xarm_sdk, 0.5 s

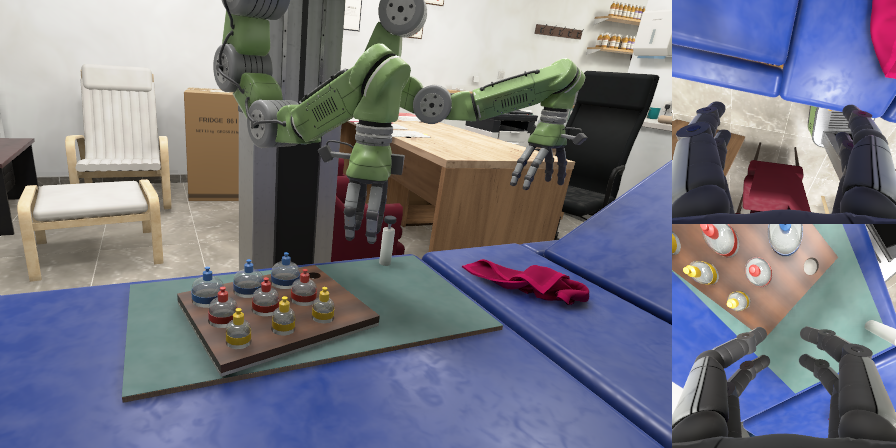R 456 -147 868, 1 -1 -100, -69 72 -1, 37, tips 19 -27 147, 18 26 146, -18 26 147, -18 -26 147. L 375 469 886, 0 0 -100, 0 -100 0, 126, tips 18 74 147, 18 -74 147, -18 -74 147, -18 74 147. Base. Camera 1024 -590 1134, -78 53 -34, 54 84 7
right.set_servo_cartesian([456.2, -147.1, 868.3, -179.2, 0.0, -136.1])
right.set_gripper_position(248)
right.move_thumb(18.9, -26.5, 146.7)
right.move_index(18.4, 26.2, 146.2)
right.move_middle(-18.4, 26.0, 146.7)
right.move_ring(-18.4, -25.6, 146.6)
left.set_servo_cartesian([375.3, 469.2, 886.3, -180.0, 0.1, 0.0])
left.set_gripper_position(850)
left.move_thumb(18.4, 74.0, 146.6)
left.move_index(18.4, -74.1, 146.5)
left.move_middle(-18.4, -74.1, 146.5)
left.move_ring(-18.4, 74.1, 146.5)
base.move(0.0, 0.0, 0.0)

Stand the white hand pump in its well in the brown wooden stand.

right.set_servo_cartesian([390.4, -40.2, 873.8, -179.8, 0.1, -136.2])
right.set_gripper_position(250)
right.move_thumb(18.9, -27.2, 146.7)
right.move_index(18.4, 26.8, 146.1)
right.move_middle(-18.4, 26.1, 146.6)
right.move_ring(-18.4, -25.7, 146.5)
left.set_servo_cartesian([375.8, 469.1, 886.1, -180.0, 0.1, 0.0])
base.move(0.0, -0.1, 0.0)
